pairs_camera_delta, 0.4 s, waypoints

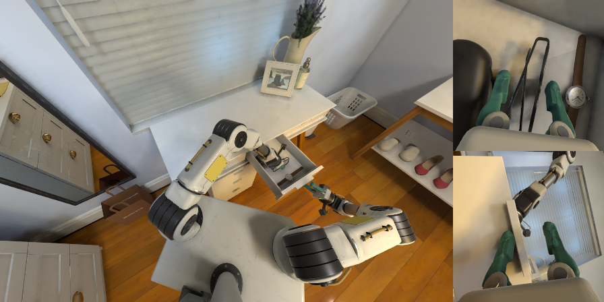R 392 163 720, -83 -55 -7, 21 -21 -96, 42. L 300 69 867, 51 21 83, 52 69 -50, 52. Camera 788, 0 -55 -83

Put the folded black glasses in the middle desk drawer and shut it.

R: position x=+1 y=-1 z=-2 rotation rx=+0.3 ry=-0.2 rz=+0.1 grip=-2 | L: position x=-13 y=-53 z=-94
